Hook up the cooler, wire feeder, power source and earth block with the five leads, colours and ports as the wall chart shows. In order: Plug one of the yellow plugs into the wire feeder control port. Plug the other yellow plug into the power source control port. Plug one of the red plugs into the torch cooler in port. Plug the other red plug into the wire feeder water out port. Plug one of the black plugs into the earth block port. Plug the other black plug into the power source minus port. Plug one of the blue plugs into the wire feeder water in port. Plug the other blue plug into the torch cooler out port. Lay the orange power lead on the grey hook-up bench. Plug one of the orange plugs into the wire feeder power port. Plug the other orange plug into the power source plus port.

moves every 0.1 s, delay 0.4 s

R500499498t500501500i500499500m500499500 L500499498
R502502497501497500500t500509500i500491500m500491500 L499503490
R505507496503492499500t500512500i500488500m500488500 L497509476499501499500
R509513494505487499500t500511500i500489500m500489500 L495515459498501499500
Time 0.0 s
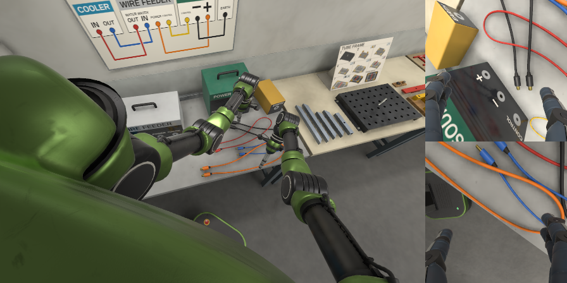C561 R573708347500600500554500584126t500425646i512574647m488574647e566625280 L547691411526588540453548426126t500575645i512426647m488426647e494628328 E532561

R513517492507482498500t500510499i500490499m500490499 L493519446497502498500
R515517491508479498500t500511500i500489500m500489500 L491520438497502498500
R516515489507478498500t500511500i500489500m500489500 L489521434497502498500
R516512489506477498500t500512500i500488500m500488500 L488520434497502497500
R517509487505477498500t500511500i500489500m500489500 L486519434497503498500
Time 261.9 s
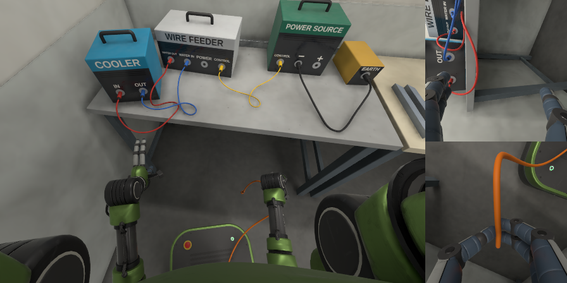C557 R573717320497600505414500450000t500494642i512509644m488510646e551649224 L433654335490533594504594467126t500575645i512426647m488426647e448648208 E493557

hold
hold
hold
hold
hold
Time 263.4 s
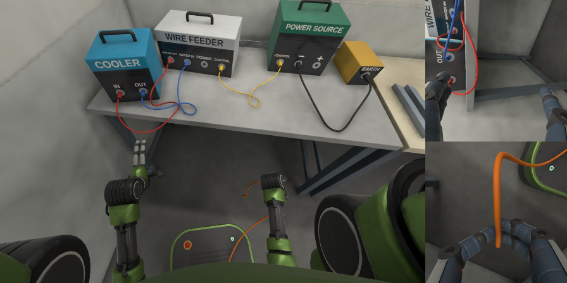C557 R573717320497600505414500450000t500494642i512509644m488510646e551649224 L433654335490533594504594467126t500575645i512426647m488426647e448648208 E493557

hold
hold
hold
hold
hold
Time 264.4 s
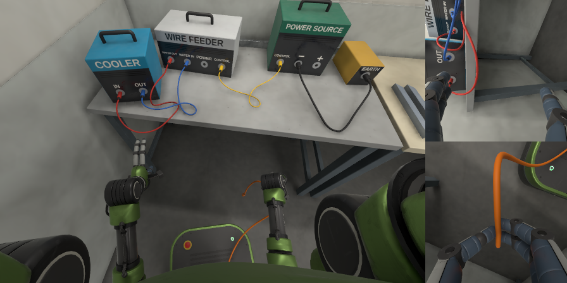C557 R573717320497600505414500450000t500494642i512509644m488510646e551649224 L433654335490533594504594467126t500575645i512426647m488426647e448648208 E493557

hold
hold
hold
hold
hold
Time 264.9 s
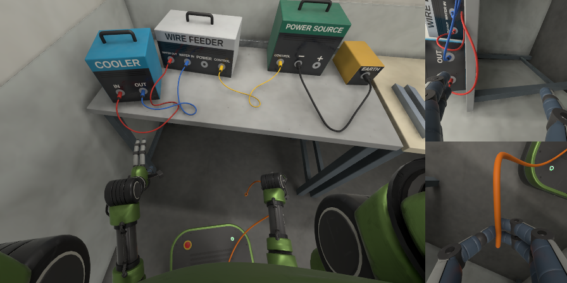C557 R573717320497600505414500450000t500494642i512509644m488510646e551649224 L433654335490533594504594467126t500575645i512426647m488426647e448648208 E493557

hold
hold
hold
hold
hold
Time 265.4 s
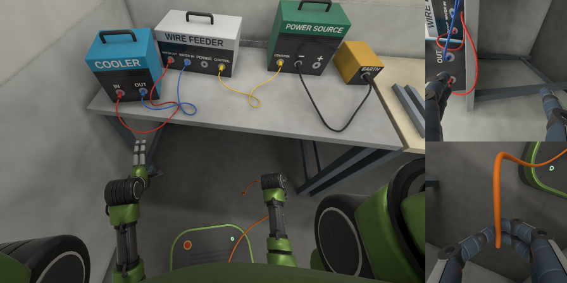C557 R573717320497600505414500450000t500494642i512509644m488510646e551649224 L433654335490533594504594467126t500575645i512426647m488426647e448648208 E493557

hold
hold
hold
hold
hold
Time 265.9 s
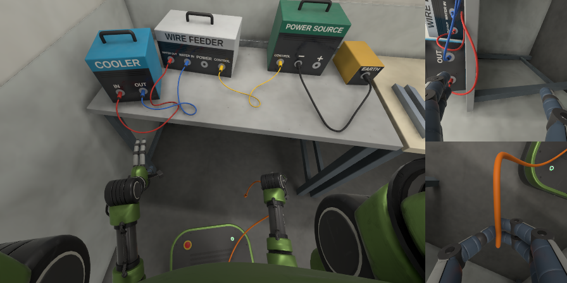C557 R573717320497600505414500450000t500494642i512509644m488510646e551649224 L433654335490533594504594467126t500575645i512426647m488426647e448648208 E493557

hold
hold
hold
hold
hold
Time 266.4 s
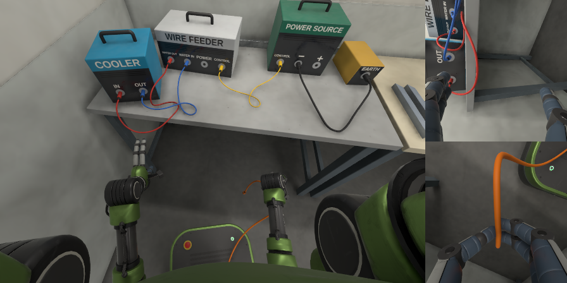C557 R573717320497600505414500450000t500494642i512509644m488510646e551649224 L433654335490533594504594467126t500575645i512426647m488426647e448648208 E493557

hold
hold
hold
hold
R500498499 L500499500
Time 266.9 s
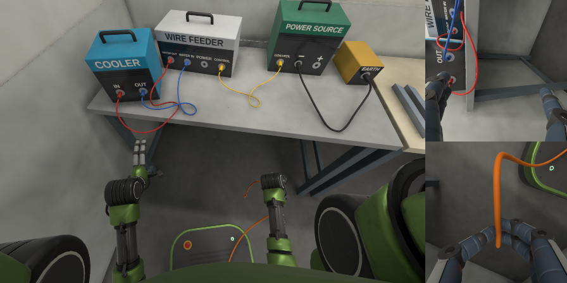C557 R573717320497600505414500450000t500494642i512509644m488510646e551649224 L433654335490533594504594467126t500575645i512426647m488426647e448648208 E493557

R500496499e499496499 L500496500e500497500
R500492499e499492499 L500492500e500492500
R500488500e500487500 L500487499e500487500
R500483500e500483500 L500484499e500483499
R500479500e500479500 L500480499e500479499
